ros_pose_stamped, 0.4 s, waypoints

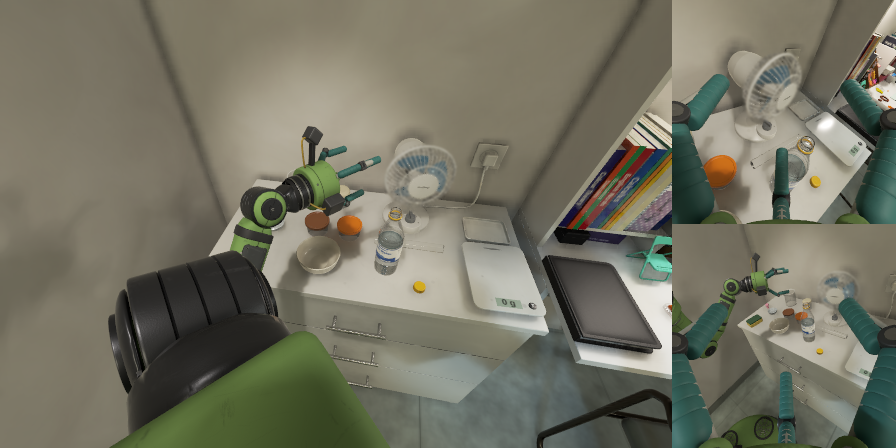R 395 -42 452, 8 99 -7, 93 -5 36, 102. L 433 460 317, 99 7 -7, 10 -73 67, 102. Camera 96 67 662, 40 58 -71, 82 -57 0
right_pose: {position: {x: 0.3949, y: -0.0424, z: 0.4519}, orientation: {x: -0.437, y: -0.587, z: -0.579, w: 0.360}}
right_gripper: {position: 0.1019}
left_pose: {position: {x: 0.4334, y: 0.4597, z: 0.3166}, orientation: {x: 0.672, y: 0.290, z: 0.644, w: 0.223}}
left_gripper: {position: 0.1020}

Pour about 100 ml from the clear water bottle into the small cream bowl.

right_pose: {position: {x: 0.3946, y: -0.0424, z: 0.4522}, orientation: {x: -0.437, y: -0.586, z: -0.579, w: 0.360}}
right_gripper: {position: 0.1020}
left_pose: {position: {x: 0.4112, y: 0.4063, z: 0.2085}, orientation: {x: 0.621, y: 0.354, z: 0.642, w: 0.278}}
